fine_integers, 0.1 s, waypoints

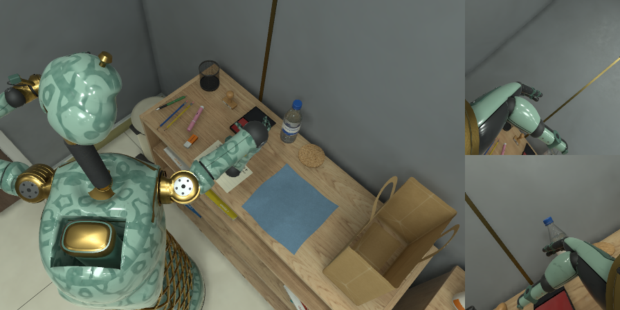R 416 -368 157, 96 20 -20, 21 -98 3, 81, tips 13 -10 103, 18 89 104, 3 90 105. L 395 119 423, -11 -98 16, -99 11 0, 81, tips 13 10 103, 18 -89 104, 3 -89 105. Camera -321 -291 1242, 49 -1 -87, 2 -100 3
41583,-36828,15741,-23333,-2762,-19164,8060,1259,-1039,10328,1782,8899,10427,339,8962,10528,39511,11872,42251,10154,-11393,11949,8060,1267,1025,10333,1784,-8897,10429,342,-8945,10526

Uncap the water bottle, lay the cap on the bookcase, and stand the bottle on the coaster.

41417,-38837,15457,-24094,-626,-20140,8060,1258,-1031,10331,1785,8896,10429,337,8961,10529,39529,11844,42244,10142,-11397,11959,8060,1267,1025,10333,1784,-8897,10429,342,-8945,10526
